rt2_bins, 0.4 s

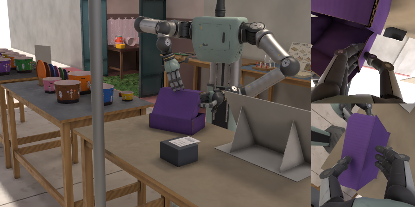R 562 -16 221, -12 35 -93, 95 30 -1, 60, tips 0 -40 144, 23 38 147, 0 38 147, -23 38 146. L 557 98 138, 90 -42 -15, 39 90 -19, 0, tips 0 9 144, 23 -4 146, 0 -5 147, -23 -7 147. Base. Camera 2277 805 625, -84 -47 -25, -49 87 1

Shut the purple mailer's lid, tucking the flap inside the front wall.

0 128 127 127 128 128 128 133 128 128 128 128 128 128 128 128 128 128 128 128 128 128 128 128 128 128 255 128 128 128 128 128 128 128 128 128 128 128 128 128 128 128
